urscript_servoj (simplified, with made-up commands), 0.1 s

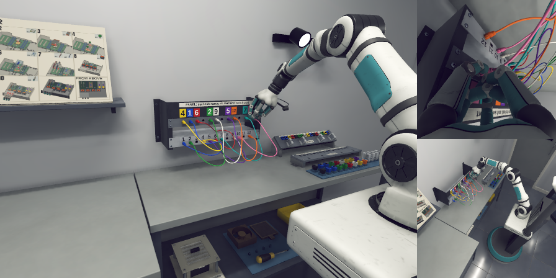R joints 20 40 67 32 62 -126, 772 -134 1122, 38 36 -85, -13 93 34, 7, tips 0 -7 144, -15 4 114, 5 10 149, -7 14 151, 20 7 89. Torso joints 703. Base. Camera -106 509 1308, 88 -40 -27, -41 -91 2
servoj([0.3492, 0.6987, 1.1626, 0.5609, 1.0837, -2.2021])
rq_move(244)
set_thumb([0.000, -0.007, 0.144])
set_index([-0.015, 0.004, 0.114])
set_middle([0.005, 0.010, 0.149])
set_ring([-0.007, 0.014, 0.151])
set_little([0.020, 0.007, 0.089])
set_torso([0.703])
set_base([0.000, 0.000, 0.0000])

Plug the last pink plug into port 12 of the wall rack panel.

servoj([0.3464, 0.7006, 1.1546, 0.5670, 1.0774, -2.2030])
rq_move(255)
set_thumb([0.000, 0.006, 0.136])
set_index([-0.019, 0.006, 0.107])
set_middle([-0.004, -0.004, 0.140])
set_ring([-0.002, 0.002, 0.145])
set_little([0.019, 0.006, 0.093])
set_base([0.000, 0.000, 0.0001])
